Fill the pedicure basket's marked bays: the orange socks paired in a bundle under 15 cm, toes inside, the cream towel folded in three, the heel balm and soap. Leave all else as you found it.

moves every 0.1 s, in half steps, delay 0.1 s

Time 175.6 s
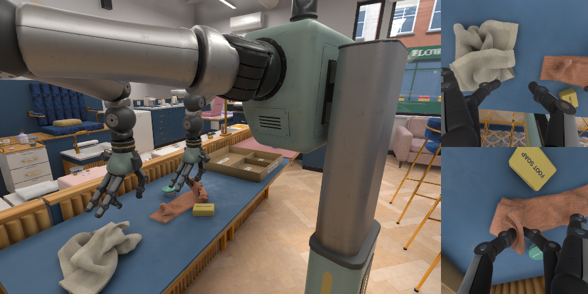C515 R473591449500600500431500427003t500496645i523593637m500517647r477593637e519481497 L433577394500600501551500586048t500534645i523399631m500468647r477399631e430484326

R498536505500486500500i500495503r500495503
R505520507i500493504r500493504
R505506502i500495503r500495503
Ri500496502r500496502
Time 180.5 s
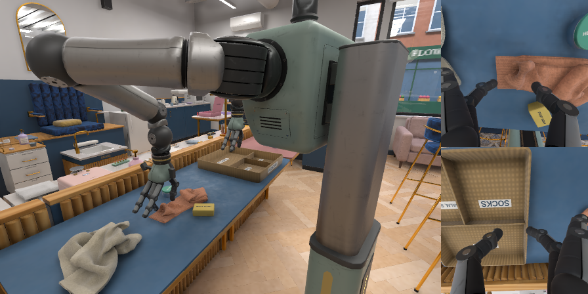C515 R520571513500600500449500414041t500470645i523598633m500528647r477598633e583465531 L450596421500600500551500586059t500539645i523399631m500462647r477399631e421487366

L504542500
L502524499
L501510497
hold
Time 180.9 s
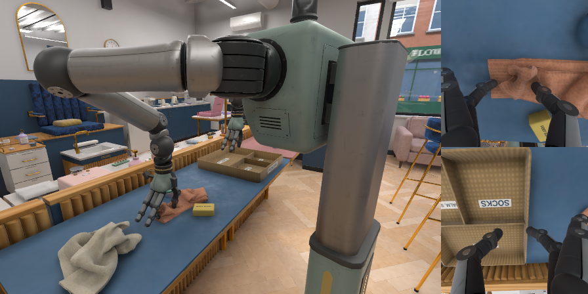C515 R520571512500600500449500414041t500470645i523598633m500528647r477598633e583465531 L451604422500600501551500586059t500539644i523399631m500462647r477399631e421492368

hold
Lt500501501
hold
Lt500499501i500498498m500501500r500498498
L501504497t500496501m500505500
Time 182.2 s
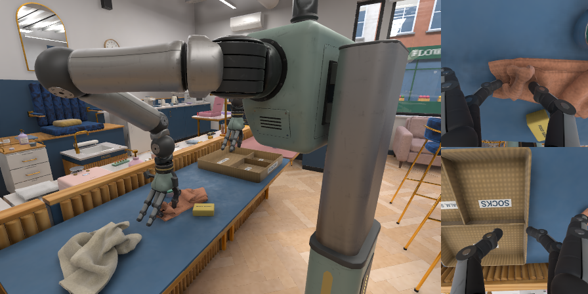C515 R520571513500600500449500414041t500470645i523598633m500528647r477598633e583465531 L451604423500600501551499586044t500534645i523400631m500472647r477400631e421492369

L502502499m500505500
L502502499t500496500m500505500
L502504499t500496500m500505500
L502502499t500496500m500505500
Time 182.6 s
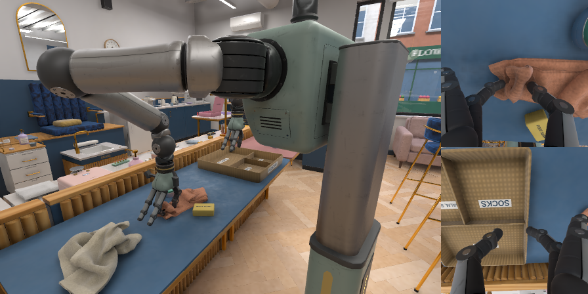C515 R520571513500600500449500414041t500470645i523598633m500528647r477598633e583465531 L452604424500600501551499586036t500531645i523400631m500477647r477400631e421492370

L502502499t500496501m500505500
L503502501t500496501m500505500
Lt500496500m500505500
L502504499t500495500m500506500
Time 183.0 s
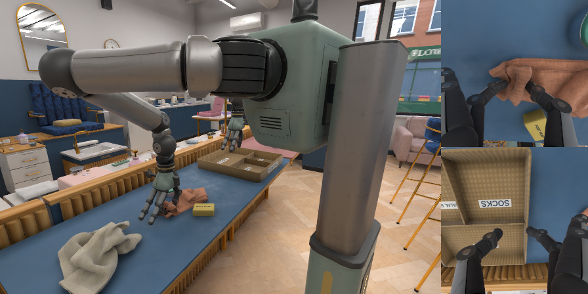C515 R520571513500600500449500414041t500470645i523598633m500528647r477598633e583465531 L452604424500600501551500586027t500527645i523400631m500482647r477400631e421492371

L502504499t500495500m500506500
L502502499m500506500
L502502499t500495500m500506499
L502504499t500495500m500506499
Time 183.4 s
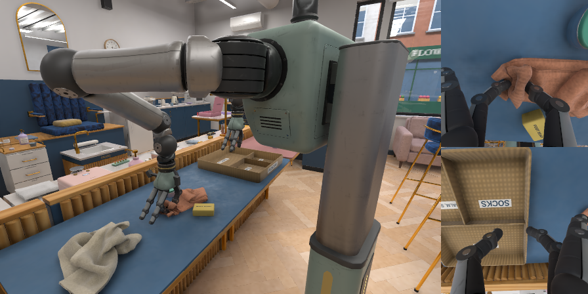C515 R520571513500600500449500414041t500470645i523598633m500528647r477598633e583465531 L453604425500600501551500586018t500524645i523400631m500488647r477400631e421492372

L502504499t500495500m500506500
L502502499m500505500
L502502499t500495500m500505500
L502502499m500506499
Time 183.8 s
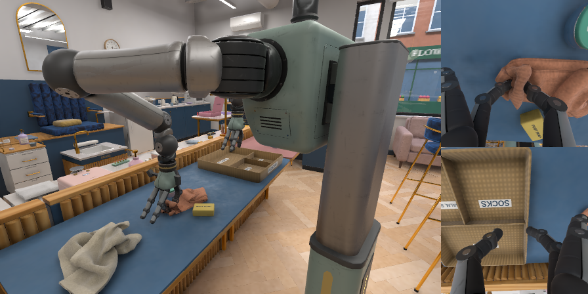C515 R520571513500600500449500414041t500470645i523598633m500528647r477598633e583465531 L453604426500600501551500586009t500520645i523400631m500493647r477400631e421492373

L504502498t500495500m500507499
L504504498t500498500m500505498
L502502499t500492497i500500499m500514493r500500499
L504486500500500500500t500486495i500503502m500522488r500503502
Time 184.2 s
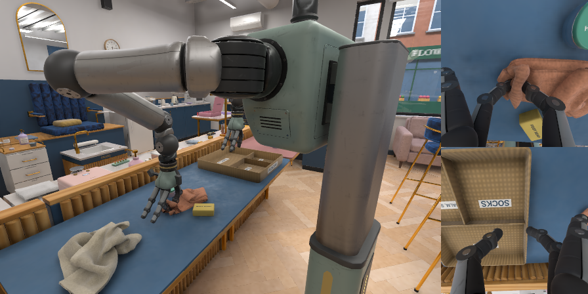C515 R520571513500600500449500414041t500470645i523598633m500528647r477598633e583465531 L453603426499600500551500586005t500518645i523400632m500495647r477400632e421492374

L506466504t500484494i500506505m500525486r500506505
R502498499 L511440515i500506504r500506504
L517424525i500504503r500504503e506454524
Re495496498 L525426539i500503502r500503502e510452544
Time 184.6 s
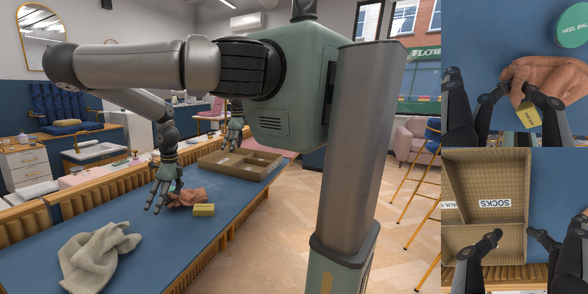C515 R519571513500600500449500414041t500470645i523598633m500528647r477598633e583465531 L455595429500600501551500586004t500518645i523408638m500496647r477408638e421489374

L530436557i500505503r500505503e511460558
L536460570i500504502r500504502e516476576
L539488573i500504502r500504502e522496584
L537512569i500504502r500505503e526512582
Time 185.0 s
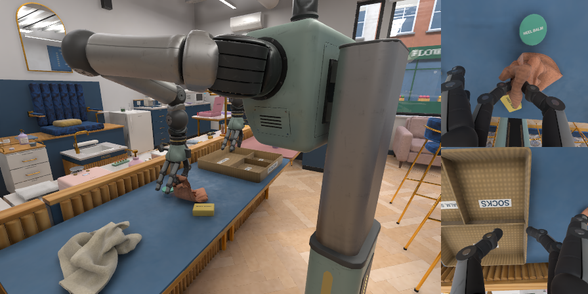C515 R520571513500600500449500414041t500470645i523598633m500528647r477598633e583464531 L463584444499600500551500586004t500518645i523413641m500496647r477413641e425480391

L532530556i500506503r500506503
L524538536
L514534522i500505502
L506522508i500504502r500503501
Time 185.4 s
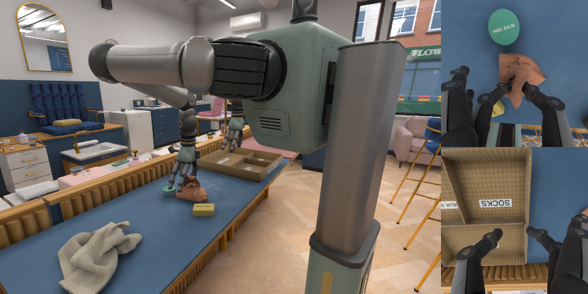C515 R520571513499600500449499414041t500470645i523598633m500528647r477598633e583464531 L468591453499600499551501586004t500518645i523419644m500496647r477419644e429486402

Li500504502r500503501
L501500497r500503501
hold
hold
hold
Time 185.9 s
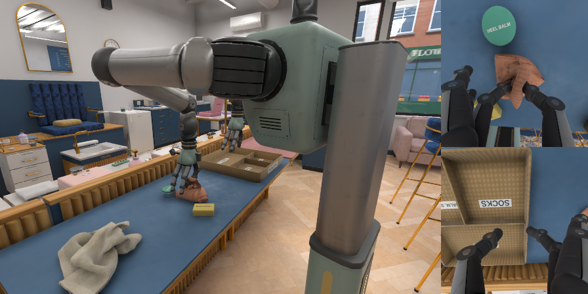C515 R520571513500600500449499414041t500470645i523598633m500528647r477598633e583464531 L468592453499600500551500586004t500518645i523423645m500496647r477422645e429486403

hold
Rt500497501i500503498m500503501r500503498
Rt500485504i500495503m500516503r500495503
Rt500470504i500484510m500530503r500484510
Rt500459499i500482511m500535500r500482511
Rt500467497i500481510m500531497r500481510
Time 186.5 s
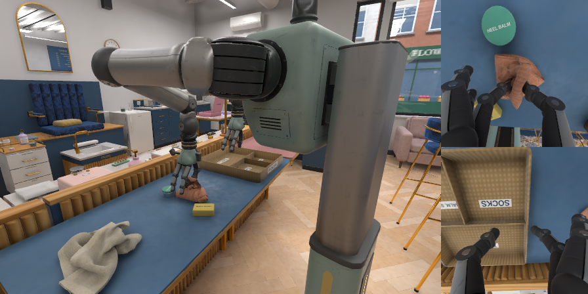C515 R520571513500600500449499414065t500459649i523593637m500542650r477593637e583464531 L468592453499600500551500586004t500518645i523423645m500496647r477422645e429486403

Rt500480496m500520496
Rt500488496
hold
Rt500496498
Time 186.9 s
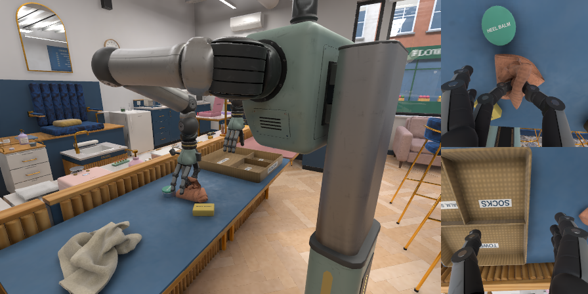C515 R520571513500600500449499414126t500428646i523575646m500572647r477575646e583464531 L468592453499600500551500586004t500518645i523423645m500496647r477422645e429486403

Rt500498499
Rt500499500 L502500499t500488495i500497498m500518489r500497499
L503500501t500500498i500487493m500499496r500488494
L504498505t500512500i500482489m500478500r500481489
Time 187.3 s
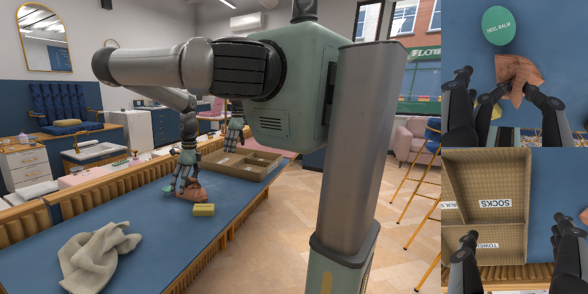C515 R520571513500600500449500414126t500424645i523574647m500574647r477574647e583464531 L468592454499600500551500586004t500518645i523422645m500496647r477421644e429486403

L506498504t500516500i500482489m500473500
L506498504t500517500i500487491m500471500r500487491
L504500505t500510500i500491493m500485500r500491492
L504500505t500504500i500494495m500495500
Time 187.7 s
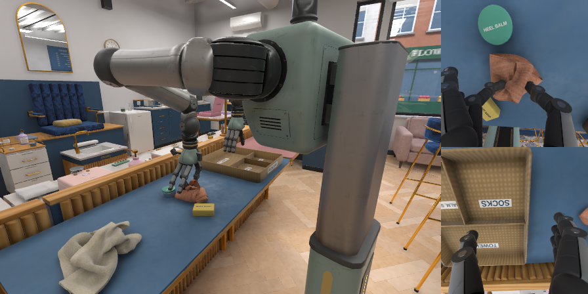C515 R520571513500600500449499414126t500424645i523574647m500574647r477574647e583464531 L469592455499600500551500586044t500532645i523402633m500469646r477402633e430487404

L504498505
L503498503r500498498
L503498503r500499500
L506500504r500500501
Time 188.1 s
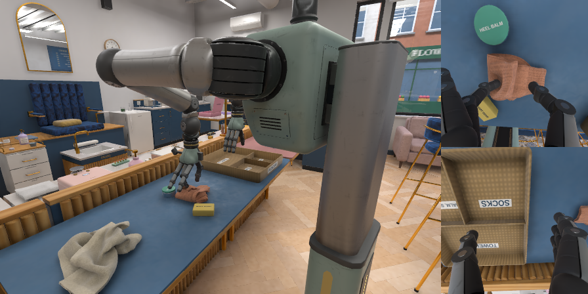C515 R520571513500600500449499414126t500424645i523574647m500574647r477574647e583464531 L469592456499600500551500586048t500534645i523397629m500467647r477398629e431487405

L506500504r500500501
L506498504
L504498505
L506498510r500499499
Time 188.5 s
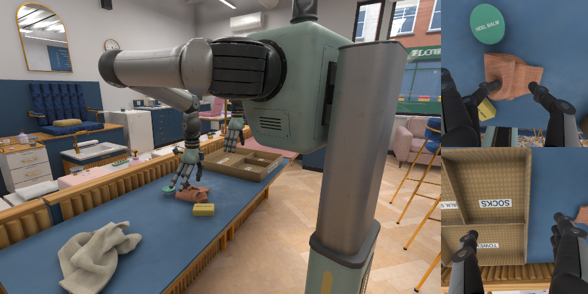C515 R520571513500600500449499414126t500424645i523574647m500574647r477574647e583464531 L470592457499600500551501586048t500534645i523397629m500468647r477398630e431487407

L515500520
L525500535
L533502549
L535488553
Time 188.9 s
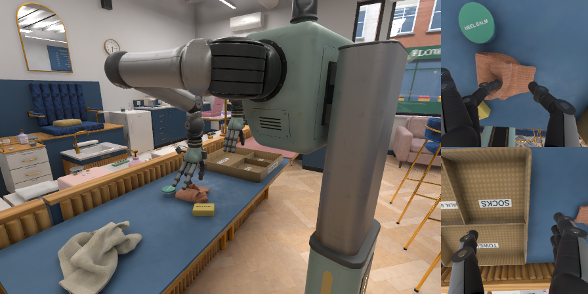C515 R520571513500600500449500414126t500424645i523574647m500574647r477574647e583464531 L473592462499600500551500586048t500534645i523397629m500468647r477399631e434488412

L529468544
L517448525502500499500e516466517
L504438505e506438500
L493436483e498434484
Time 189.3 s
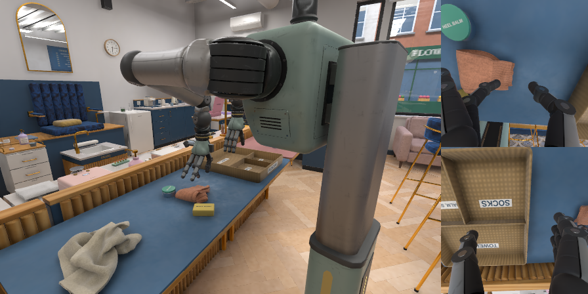C515 R520571513499600500449499414126t500424645i523574647m500574647r477574647e583464531 L479585472499600500551500586048t500534645i523397629m500468647r477399631e440480419

L482442466
L473452455
L468460448
R482498473 L448472444500482500500
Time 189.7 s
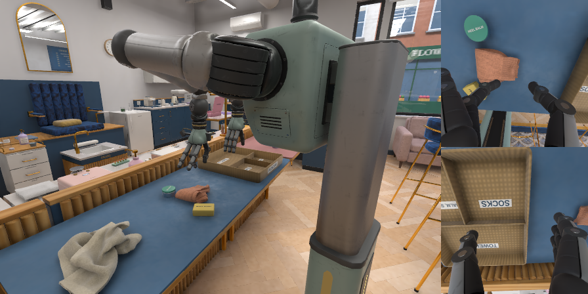C515 R520571513499600500449499414126t500424645i523574647m500574647r477574647e583464531 L475573465499600501551500586048t500534645i523397629m500468647r477399631e435472409

R454498437 L422490444500456500500
R432500409 L401502439500436500500
R425500397e389498468 L391506435500428500500e467496412
R424500395e390498459 L391506435500426500500e477486414
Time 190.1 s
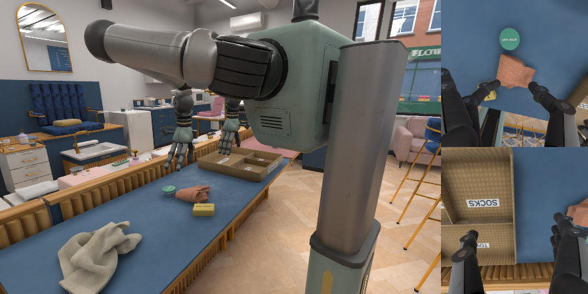C515 R511571502500600500449500414126t500424645i523574647m500574647r477574647e570464529 L460571455499600501525500597048t500534645i523397629m500468647r477399631e428472395

R426500396e391502452 L391502437500426500500e482496414
R429500397e395508446 L397502439501430502500
R429500397e402510441 L405502444501434502500
R428500400e408512435 L422502454500446500500
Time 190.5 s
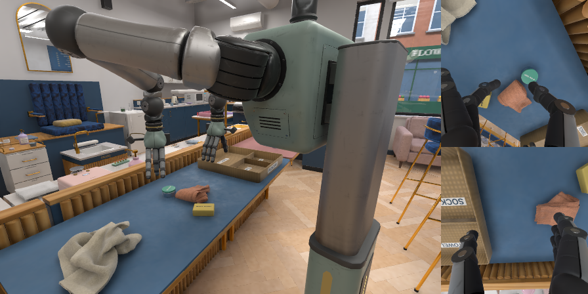C515 R492571477500600500449500414126t500424645i523574647m500574647r477574647e541464515 L434573440500600501465499593048t500534645i523397629m500468647r477399631e423472372

R429500402e413512428 L442502466498458501500
R432504405e421514425 L463500479499474503500
R438510413 L488498492499490503500
R457524438 L502496499
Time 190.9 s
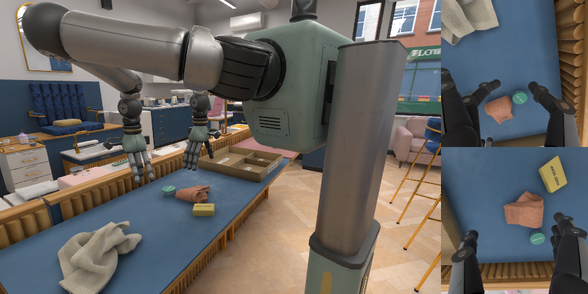C515 R476572456500600500449500414126t500424645i523574647m500574647r477574647e524467499 L422573433500600501441499581048t500534645i523397629m500468647r477399631e422474366

R480538467
R495534493 L505498502500500500500
R503516501
hold
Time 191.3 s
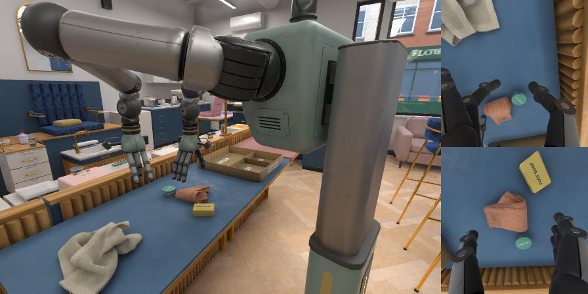C515 R471579449500600500449500414126t500424645i523574647m500574647r477574647e519472495 L422573434500600500440500580048t500534645i523397629m500468647r477399631e422474366

R504498498
hold
R504508505
R507524512
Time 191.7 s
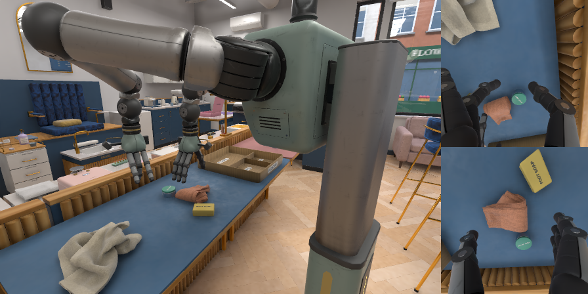C515 R471579449500600500449500414126t500424645i523574647m500574647r477574647e519472495 L422573434500600500440500580048t500534645i523397629m500468647r477399631e422474366

R513540521
R515550526
R514556524e499534509
R512560519e498534505
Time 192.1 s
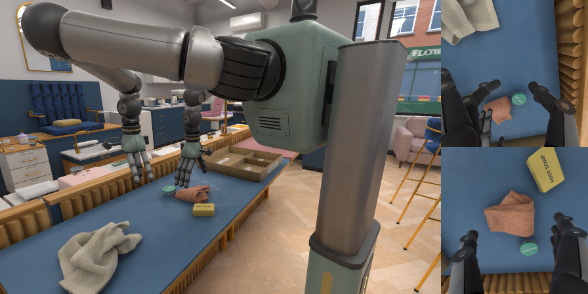C515 R473587453500600500449500414126t500424645i523574647m500574647r477574647e520477497 L422573434500600500441500580048t500534645i523397629m500468647r477399631e422474366

R508558510e496536502
R505556502
R501542502
R503530501
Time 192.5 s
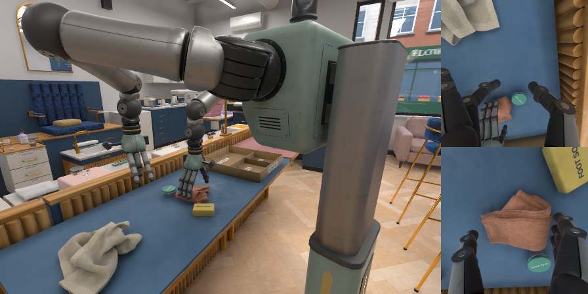C515 R474600456500600500449500414126t500424645i523574647m500574647r477574647e519485498 L422573434500600500441500580048t500534645i523397629m500468647r477399631e422474366

R504518500
hold
hold
hold
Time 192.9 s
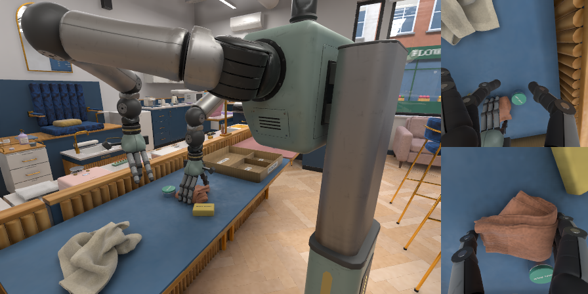C515 R475605456500600500449500414126t500424645i523574647m500574647r477574647e518489497 L422573434500600500441500580048t500534645i523397629m500468647r477399631e422474366

Rt500504500i500496500m500496500r500496500
Rt500507500i500492500m500493500r500492500
Rt500510500i500490500m500490500r500490500
Rt500511500i500489500m500489500r500489500
Rt500510500i500489500m500489500r500489500
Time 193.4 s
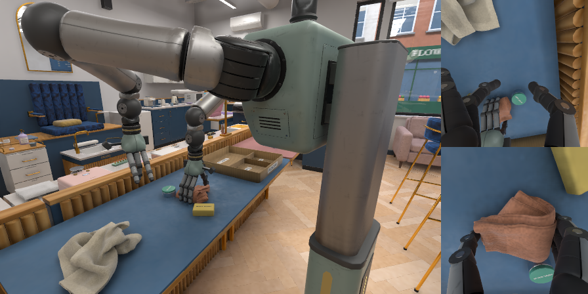C515 R474605456500600500449500414115t500432645i523565647m500565647r477565647e518489497 L422573434500600500441500580048t500534645i523397629m500468647r477399631e422474366

Rt500508500i500489500m500489500r500489500
Rt500506500i500489500m500489500r500489500
Rt500506500i500489500m500489500r500489500
Rt500507499i500489500m500489500r500489500
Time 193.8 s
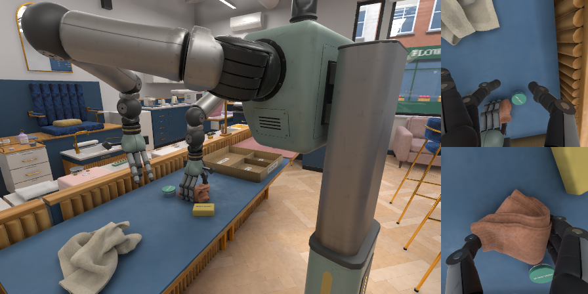C515 R475605456500600500449500414094t500441646i523552647m500552647r477553647e519488497 L422573434500600500441500580048t500534645i523397629m500468647r477399631e422474366

Rt500508499i500489500m500489500r500488500
Rt500509499i500488500m500488500r500488500
Rt500509500i500488500m500488500r500488500
Rt500510500i500489500m500489500r500490500
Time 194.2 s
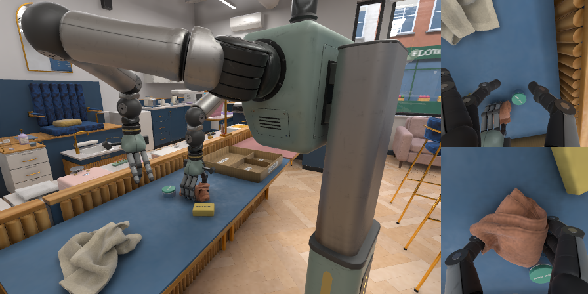C515 R475605456500600500449500414076t500448645i523542647m500541647r477541647e519488497 L422573434500600500441500580048t500534645i523397629m500468647r477399631e422474366

Rt500510500i500495500m500495500r500495500
Rt500510500i500496500m500496500r500496500
Rt500510500
Rt500501500i500499500m500499500r500499500
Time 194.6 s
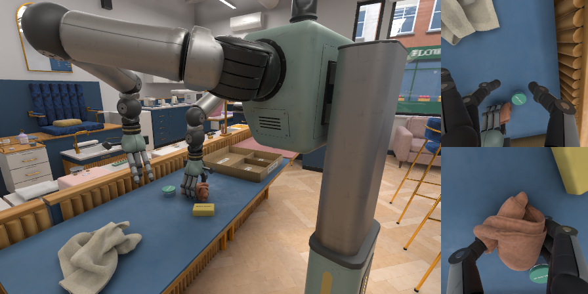C515 R475605456500600500449500414058t500457645i523533647m500533647r477533647e518488497 L422573434500600500441500580048t500534645i523397629m500468647r477399631e422474366

Rt500506499i500495499m500495499r500495499
Rt500512498i500491498m500491498r500491498
Rt500516497i500489498m500489498r500490498
R502498499t500514497i500490498m500491498r500491498
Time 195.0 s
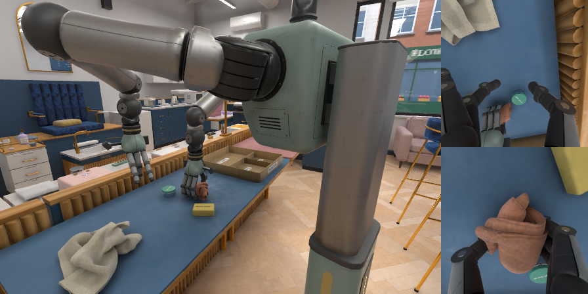C515 R475605456500600500449500414043t500466644i523527646m500527646r477527646e518489497 L422573434500600500441500580048t500534645i523397629m500468647r477399631e422474366

Rt500509499i500493500m500493500r500493500
Rt500503500
R503496501t500500501
Rt500498501i500498500m500497500
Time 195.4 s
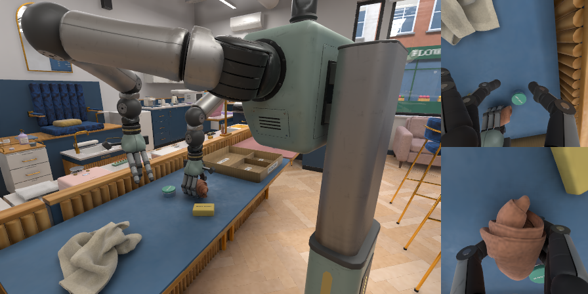C515 R474605456500600500449500414027t500475643i523520646m500520646r477519645e518488497 L422573434500600500441500580048t500534645i523397629m500468647r477399631e422474366

Rt500498501i500498500m500498500
Rt500498501r500499501
R502496499t500498501i500499501m500500501r500500501
hold
hold
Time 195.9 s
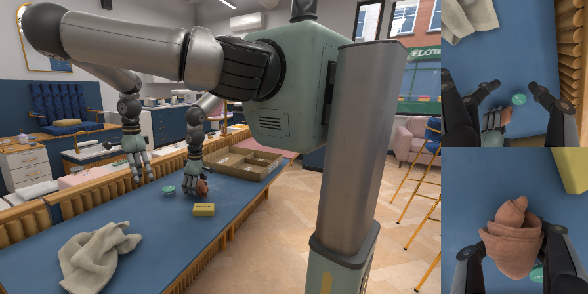C515 R474604456500600500449500414030t500472644i523519646m500519646r477519646e518488497 L422573434500600500441500580048t500534645i523397629m500468647r477399631e422474366

R504486500m500499500r500499500
R504468500
R504438500
R507412501e515438511
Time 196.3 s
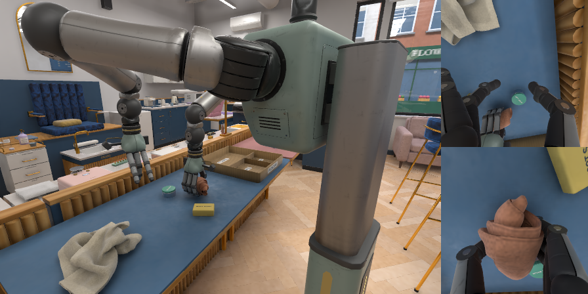C515 R474600456500600500449500414030t500471645i523519647m500519647r477519647e520484499 L422573434500600500441500580048t500534645i523397629m500468647r477399631e422474366

R520404516e530430524
R541416535e546440542
R560444555e557460554
R572472569499502498500e567474561
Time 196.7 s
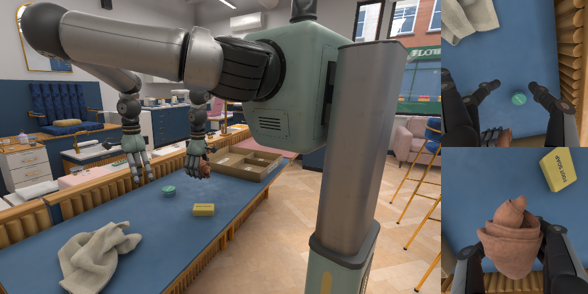C515 R478583459499600500449500414030t500471645i523519647m500519647r477518647e526473504 L422573433500600500441500580048t500534645i523397629m500468647r477399631e422474366

R580494577e574486562
R580498577500502500500e580490562
R578498573e581494555
R581500575e589494552
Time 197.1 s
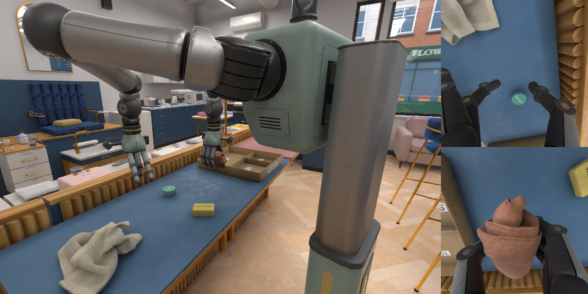C515 R494579475499600500448499415030t500471645i523519647m500519647r477518647e542468517 L423573434500600500441500580048t500534645i523397629m500468647r477399631e422474366

R579502575500502500500e590496545
R580498577
R580498577
R578500573e604516530
